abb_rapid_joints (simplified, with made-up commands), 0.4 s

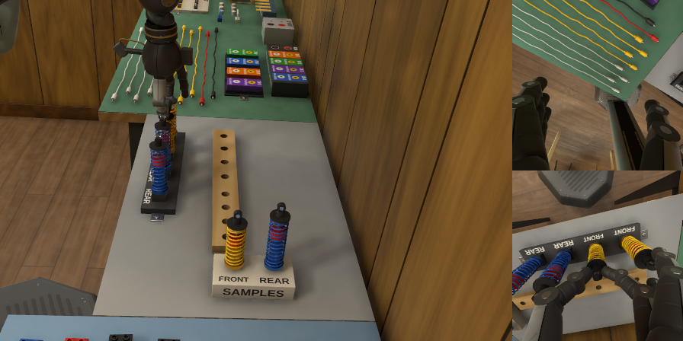R joints 111 34 -115 136 -68 0 133, 372 -137 950, 5 1 -100, 55 84 3, 11, tips 0 -16 145, 23 78 145, 0 13 146, -23 77 145. L joints 140 49 -130 122 -74 26 -114, 445 276 1079, 0 0 -100, 0 -100 0, 126, tips 0 76 145, 23 -74 147, 0 -74 147, -23 -74 147. Torso joints 750. Base. Camera 52 -1052 1451, 43 72 -55, 88 -46 8
T_ROB_R: MoveAbsJ [111.3,33.6,-115.2,136.3,-68.3,0.1,132.5], v10, fine, tool0;
T_ROB_R: g_MoveTo 11.0;
T_ROB_R: Set_thumb [0.0,-16.0,145.4];
T_ROB_R: Set_index [23.0,78.0,145.4];
T_ROB_R: Set_middle [0.0,12.7,146.5];
T_ROB_R: Set_ring [-23.0,77.4,145.1];
T_ROB_L: MoveAbsJ [139.8,49.0,-130.1,122.5,-74.0,25.9,-114.0], v10, fine, tool0;
T_ROB_L: g_MoveTo 126.1;
T_ROB_L: Set_thumb [0.0,75.7,144.9];
T_ROB_L: Set_index [23.0,-74.0,146.5];
T_ROB_L: Set_middle [0.0,-74.0,146.5];
T_ROB_L: Set_ring [-23.0,-74.0,146.5];
Set_torso [749.8];
Set_base [0.0,0.0,0.0];

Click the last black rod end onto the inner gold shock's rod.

T_ROB_R: MoveAbsJ [112.2,34.0,-114.5,136.7,-68.8,1.4,132.7], v20, fine, tool0;
T_ROB_R: g_MoveTo 36.5;
T_ROB_R: Set_thumb [0.0,-29.5,144.4];
T_ROB_R: Set_index [23.0,92.2,137.3];
T_ROB_R: Set_middle [0.0,27.8,146.4];
T_ROB_R: Set_ring [-23.0,91.7,137.0];
Set_base [0.0,0.1,0.0];
